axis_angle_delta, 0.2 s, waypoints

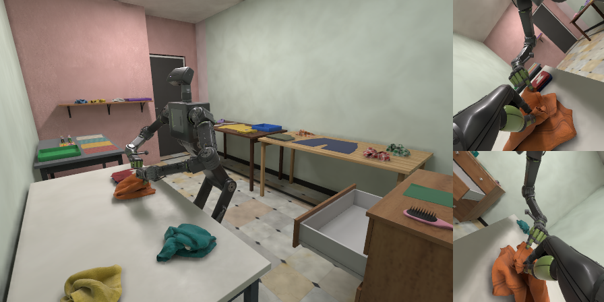R 359 -49 868, 16 51 -85, -9 86 50, 0, tips 11 44 125, 17 53 126, 7 45 63, -10 43 56, -22 42 51. L 375 81 860, 14 -52 -84, 10 86 -51, 0, tips 15 -40 125, 16 -54 126, 6 -45 63, -10 -43 56, -22 -41 51. Base. Camera 704 1317 1370, -58 -77 -27, -80 61 -2

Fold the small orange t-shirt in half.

right position: 0.5 -0.3 0.8; rotation: -0.54 0.82 -0.16 1.7; thumb: 0.9 4.0 -2.2; index: 0.9 -4.1 -2.6; middle: 0.0 0.0 0.0; ring: 0.0 0.0 0.0; little: 0.0 0.0 0.0
left position: 0.3 0.0 0.9; rotation: 0.63 0.78 -0.03 1.3; gripper: 0.0; thumb: 0.5 -4.1 -2.4; index: 0.9 4.1 -2.5; middle: 0.0 0.0 0.0; ring: 0.0 0.0 0.0; little: 0.1 0.1 0.0
base: 0.0 0.0 0.0
